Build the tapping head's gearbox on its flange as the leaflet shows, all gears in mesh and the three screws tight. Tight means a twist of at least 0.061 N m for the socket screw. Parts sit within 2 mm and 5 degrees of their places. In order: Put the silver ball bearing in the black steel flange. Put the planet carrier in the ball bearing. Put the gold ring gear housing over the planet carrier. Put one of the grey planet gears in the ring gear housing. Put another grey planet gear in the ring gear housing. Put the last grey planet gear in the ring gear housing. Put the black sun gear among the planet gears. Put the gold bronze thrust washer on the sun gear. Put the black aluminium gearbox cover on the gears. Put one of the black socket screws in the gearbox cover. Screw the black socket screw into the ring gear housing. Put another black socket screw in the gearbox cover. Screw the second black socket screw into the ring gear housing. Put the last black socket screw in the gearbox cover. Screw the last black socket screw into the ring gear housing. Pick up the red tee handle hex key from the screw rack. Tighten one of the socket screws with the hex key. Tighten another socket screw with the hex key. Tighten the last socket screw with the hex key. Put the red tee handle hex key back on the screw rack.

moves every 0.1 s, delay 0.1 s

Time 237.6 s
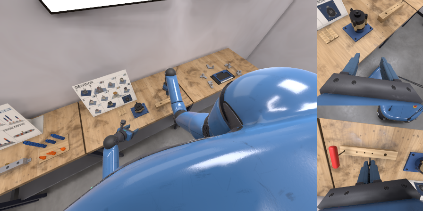C560 R514686389500600500434501425007e528640312 L448687315529576558590500456060e441649201

R465495483499448500500
R465496483500447501500
R465495484500447501500
R465495484500448500500
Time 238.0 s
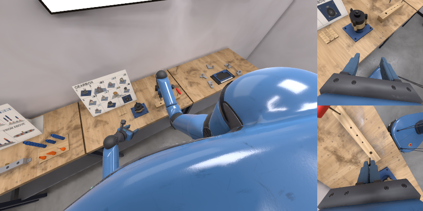C560 R498684382500600500508500400007e523642308 L448687315529576558590500456060e440649202

R465495484500448500500
R465495483500447500500
R465495484500447500500
R465495484500447500500
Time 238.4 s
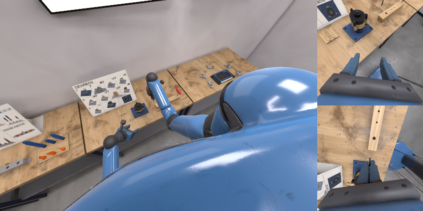C560 R482681375500600500578500437007e517642305 L448687315529576558590500456060e441649202

R466495483499447501500
R466496484499449501500
R470498486500455500500
R476500488500463500500
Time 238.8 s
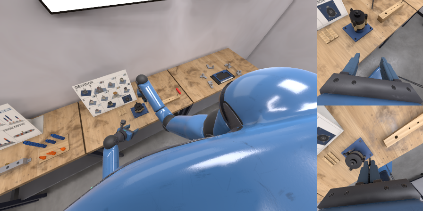C560 R467680368500600500599500510007e511641304 L448687315529576558590500456060e441649202

R485501492500476501500
R492502497500488501500
R497502499500495500500
R499501500
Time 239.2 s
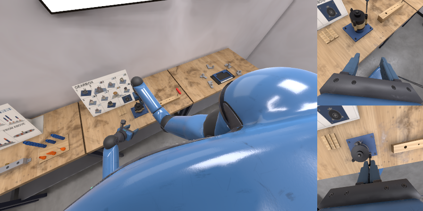C560 R461680365500600500592500540007e508640304 L448687315529576558590500456060e441649202

R500501500
hold
hold
hold
hold
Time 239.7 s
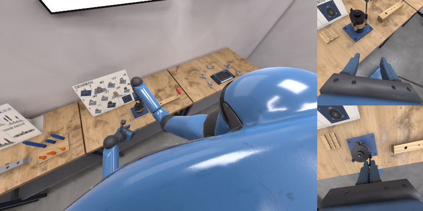C560 R461681365500600500591500541007e508640304 L448687315529576558590500456060e441649202

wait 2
R500502500
R500505500
R500507499
R501506499
R500503500
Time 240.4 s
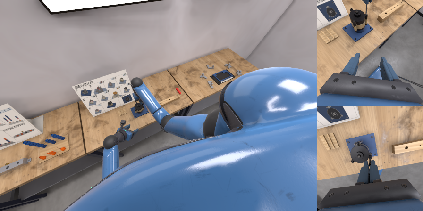C560 R461683365500600500591500541007e508640303 L448687315529576558590500456060e441649202

hold
R500500500
hold
hold
R500503500
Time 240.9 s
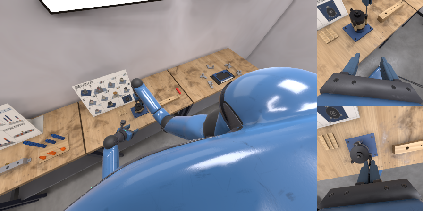C560 R461684365500600500591500541007e509640303 L448687315529576558590500456060e441649202

R500508500
R500512499
R500513500
R500514500
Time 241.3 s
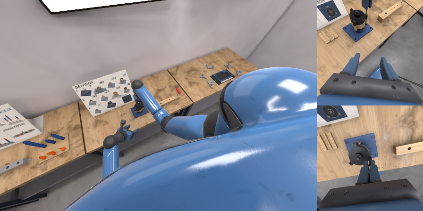C560 R461688365500600500591500541007e509641303 L448687315529576558590500456060e441649202

R500514500
R501513499
R500510500
R500505500
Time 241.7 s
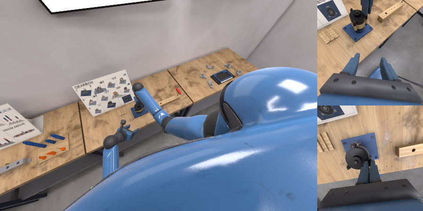C560 R461694365500600500591500541007e509641302 L448687315529576558590500456060e441649202

hold
hold
hold
R500502500500525501500
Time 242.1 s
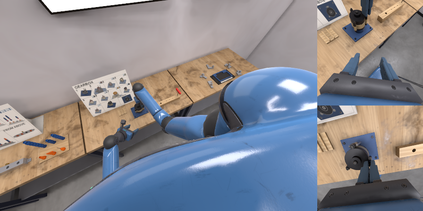C560 R461694366500600500591500541007e509641302 L448687315529576558590500456060e440649202

R500501500500550501500
R500501500500558500500
R500501500500559500500
R499501500500560500500
